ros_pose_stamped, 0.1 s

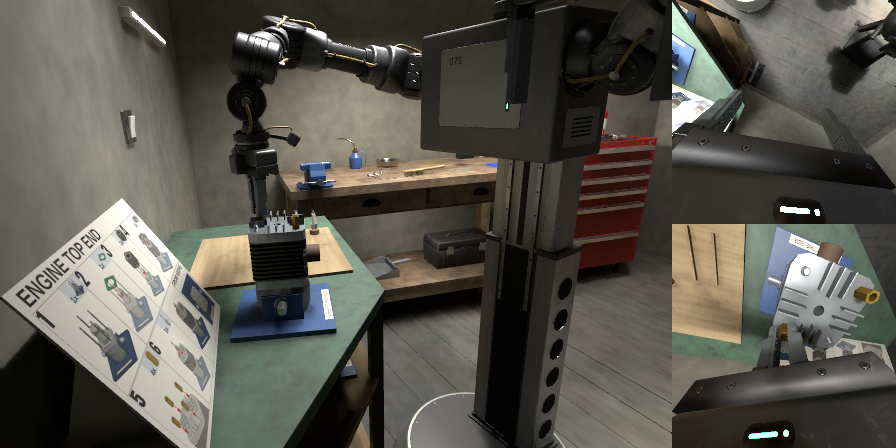R 589 -150 223, 0 0 -100, -11 99 0, 12. L 485 407 427, 0 0 -100, 0 100 0, 110. Base. Camera 848 605 425, -48 -83 -30, -86 51 -4
right_pose: {position: {x: 0.5886, y: -0.1497, z: 0.2228}, orientation: {x: 0.054, y: -0.999, z: 0.001, w: 0.002}}
right_gripper: {position: 0.0120}
left_pose: {position: {x: 0.4851, y: 0.4069, z: 0.4273}, orientation: {x: 0.000, y: 1.000, z: 0.001, w: 0.001}}
left_gripper: {position: 0.1100}
base: {forward: 0.0000, left: 0.0000, turn_left: 0.000}

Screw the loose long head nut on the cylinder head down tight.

right_pose: {position: {x: 0.5897, y: -0.1491, z: 0.2236}, orientation: {x: 0.045, y: -0.999, z: 0.001, w: 0.002}}
right_gripper: {position: 0.0270}
left_pose: {position: {x: 0.4848, y: 0.4074, z: 0.4272}, orientation: {x: 0.000, y: 1.000, z: 0.000, w: 0.001}}
